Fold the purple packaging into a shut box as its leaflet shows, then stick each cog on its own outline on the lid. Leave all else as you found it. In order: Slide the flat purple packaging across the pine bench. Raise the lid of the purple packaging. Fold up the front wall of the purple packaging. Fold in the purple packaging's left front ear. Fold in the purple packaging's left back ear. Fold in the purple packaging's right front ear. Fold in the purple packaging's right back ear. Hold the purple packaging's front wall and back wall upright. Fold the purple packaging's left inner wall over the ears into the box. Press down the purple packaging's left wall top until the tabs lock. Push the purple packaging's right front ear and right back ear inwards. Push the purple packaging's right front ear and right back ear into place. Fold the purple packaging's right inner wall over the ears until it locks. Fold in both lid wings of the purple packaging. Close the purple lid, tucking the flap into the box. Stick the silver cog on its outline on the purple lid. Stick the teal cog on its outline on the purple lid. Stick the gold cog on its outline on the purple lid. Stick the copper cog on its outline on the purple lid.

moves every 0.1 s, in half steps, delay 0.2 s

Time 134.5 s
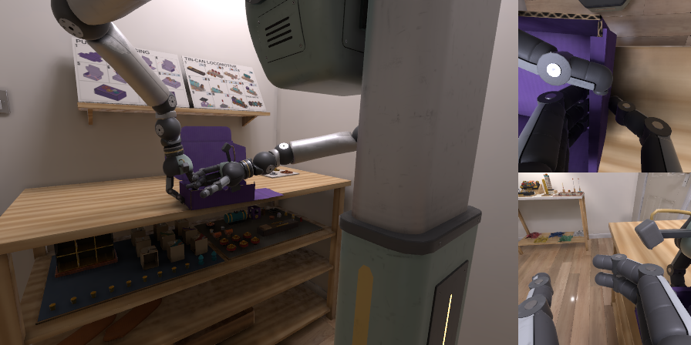C511 R459548426415522453451493587058t500420643i523496638m500496637r477576647e595514458 L443565453516598509415519452005t500512644i523490645m500490646r477490645e413450389

hold
R506536501490502483500
R506538501489502481500
R507542503489502481500
R507544503489502479500
R507546503489502477500
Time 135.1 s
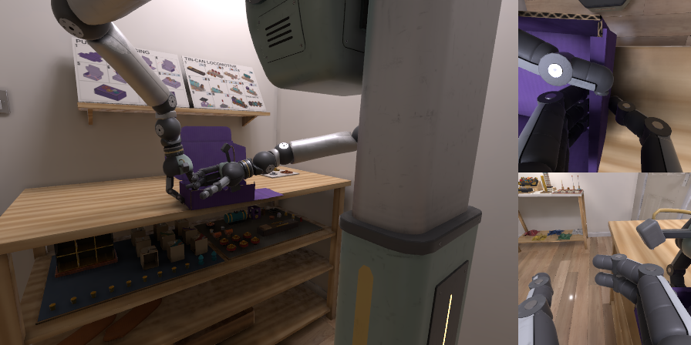C511 R459548426415524454451491587058t500420643i523496638m500496637r477576646e594514458 L443565453516598509415519452005t500512644i523490645m500490646r477490645e413450389

R507550503489502477500
R502550502
R498548500
R507546503
R518544510
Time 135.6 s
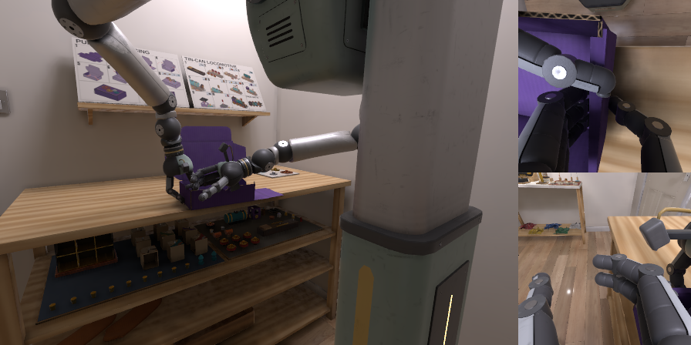C511 R458549425415528455451489586058t500420643i523496638m500496637r477578646e593514458 L443565453516598509415519451005t500512644i523490645m500490646r477490646e413450389

R524544513r500498501
R526544512
R520546509
R513546506
R513544504
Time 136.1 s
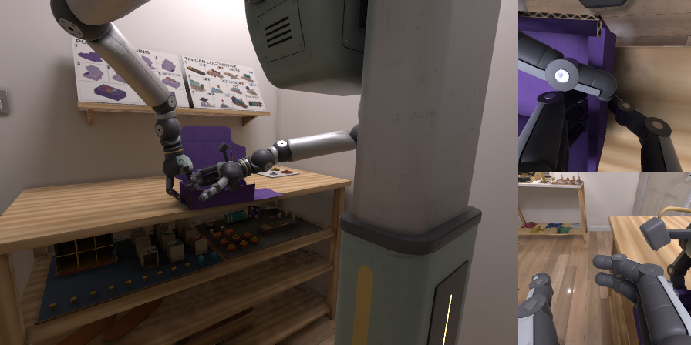C511 R458549425416528454449489585058t500420643i523496638m500496637r477579645e593513459 L443565453517598509415519452005t500512644i523489645m500490646r477490646e413450389

R513544506r500499501
hold
Rr500498501
Rt500502501 Lt500495499i500505498m500506498r500506498
R515542508 L498498498t500498499i500502499m500502499r500502499
R515538508 L498496500t500501500i500499500m500499500r500499500
R516534510 L498496500
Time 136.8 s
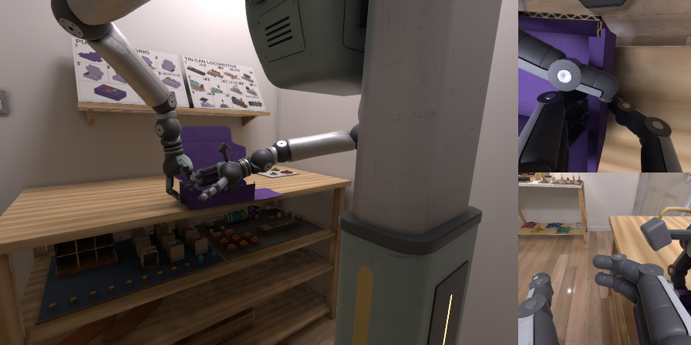C511 R458549425416528454450489586058t500421644i523496638m500496637r477580645e593513459 L443565453516598509415519452005t500512645i523489646m500489646r477489646e413450389

R518530510 L498492502t500501500
R517528508 L497474507500500502500t500501500i500500499m500500499r500500499e501478504
R517526508 L493452509498502502500t500503500i500498499m500498499r500498499e501464504
L490436503500502500500t500508500i500493500m500493500r500493500e491456491
Re506500501 L489430495501500496500t500511500i500488500m500489500r500488500
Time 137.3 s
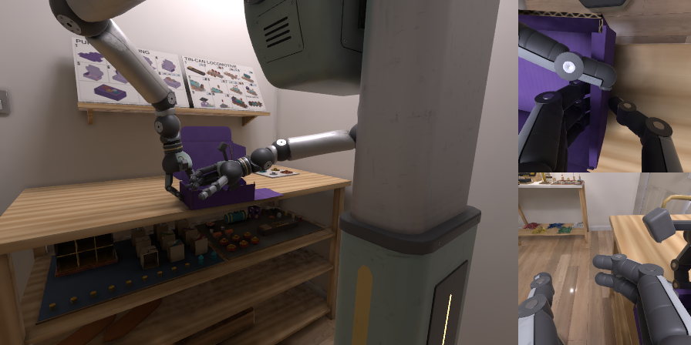C511 R458549425416529453449491586057t500422644i523496638m500496637r477579645e593513459 L442561454516598509414518452009t500514645i523486646m500487646r477487646e413448389

L482434490505500491500t500513500i500484500m500485499r500484500
L476448485506498487500t500513500i500485500m500485499r500485500
L469466478505486481500t500513500i500489500m500489500r500489500
L462480475502470473500t500513500i500491500m500491500r500491500
L458490472499458468500t500513500i500491500m500491500r500491500
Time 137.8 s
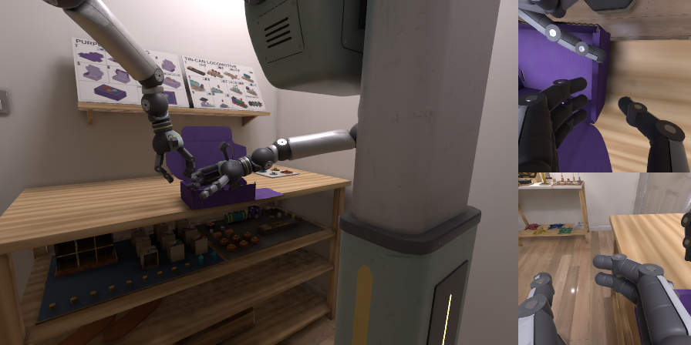C511 R458548426416529453449492586057t500422644i523496638m500496637r477580645e593512460 L437545452523596513417526451042t500528645i523468646m500469646r477469646e408438381

L458494472497452464500t500513500i500489500m500490500r500490500
L464498475495454464500t500513500i500489500m500489500r500489500
L469502478493458465500t500513500i500488500m500488500r500488500
L473506484491462465500t500512500i500488500m500488500r500488500
L478512485491464465500t500512500i500488500m500488500r500488500
